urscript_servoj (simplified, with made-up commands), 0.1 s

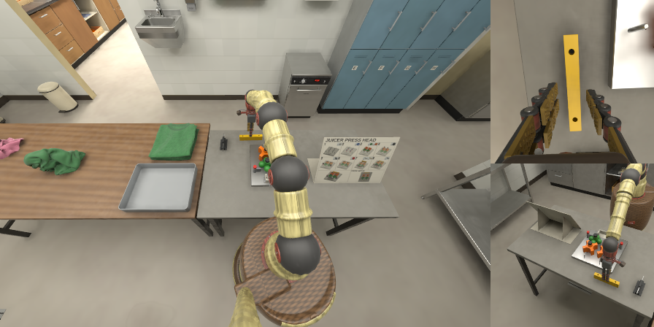R joints 13 57 17 47 0 60 97, 806 -182 881, 0 1 -100, -94 35 1, 42. Torso joints 260. Base. Camera 48 163 1739, 51 -20 -84, -37 -93 0
servoj([0.2337, 0.9872, 0.2985, 0.8147, 0.0074, 1.0387, 1.6864])
rq_move(174)
set_torso([0.260])
set_base([0.000, 0.000, 0.0000])

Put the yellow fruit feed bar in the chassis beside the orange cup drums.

servoj([0.2307, 0.9830, 0.3003, 0.8184, 0.0074, 1.0376, 1.6894])
set_base([0.000, 0.000, 0.0002])
